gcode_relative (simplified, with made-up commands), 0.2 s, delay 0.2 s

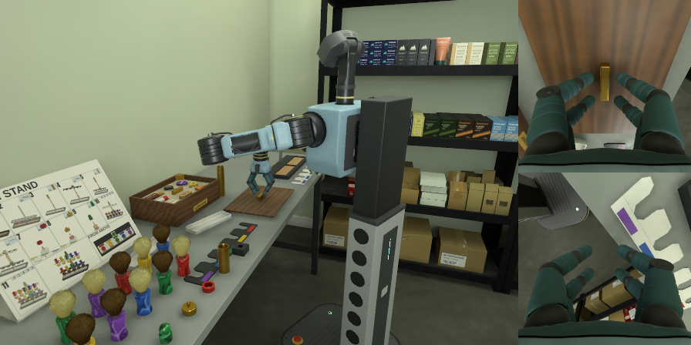R 320 -220 72, 0 0 -100, 97 -25 0, 30, tips 18 -23 131, 19 23 131, -19 23 131, -19 -23 131. L 352 125 50, -1 0 -100, -90 -44 1, 27, tips 19 22 131, 19 -22 131, -19 -22 131, -19 22 131. Base. Camera -615 1063 553, 69 -66 -30, -70 -72 -1

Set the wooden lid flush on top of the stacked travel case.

T1 G91 G1 X0.0 Y0.0 Z0.0 A0.0 B0.0 C0.0 S30.4
T2 G91 G1 X-0.1 Y-0.2 Z-2.9 A0.0 B0.0 C0.0 S18.7
